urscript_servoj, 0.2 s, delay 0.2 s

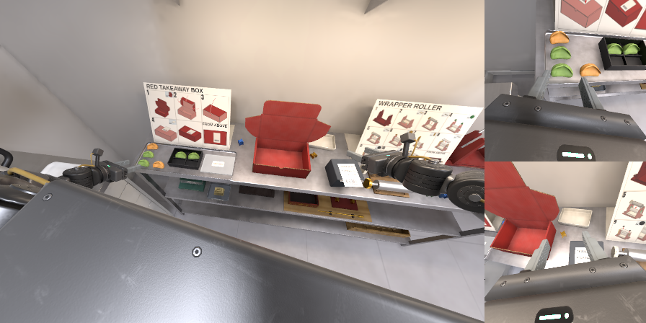R joints 49 61 -63 114 -27 -27 -98, 592 -282 228, 71 40 -58, 49 -87 0, 63. L joints 12 87 -87 93 34 -1 -96, 358 626 68, 75 -6 -65, -8 -100 0, 56. Torso joints 904. Base. Head 17 57. Camera 116 21 727, 52 16 -84, 30 -96 0
servoj([0.8470, 1.0688, -1.1069, 1.9880, -0.4743, -0.4692, -1.7179]) # right
rq_move(109) # right
servoj([0.2103, 1.5200, -1.5188, 1.6180, 0.5938, -0.0198, -1.6804]) # left
rq_move(124) # left
set_torso([0.904])
set_base([0.000, 0.000, 0.0000])
set_head([0.2995, 0.9951])

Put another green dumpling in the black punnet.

servoj([0.8475, 1.0681, -1.1071, 1.9886, -0.4749, -0.4709, -1.7174]) # right
servoj([0.1999, 1.5070, -1.5262, 1.5912, 0.6192, -0.0086, -1.6765]) # left
rq_move(111) # left
set_base([0.000, 0.000, -0.0003])
set_head([0.3010, 0.9940])
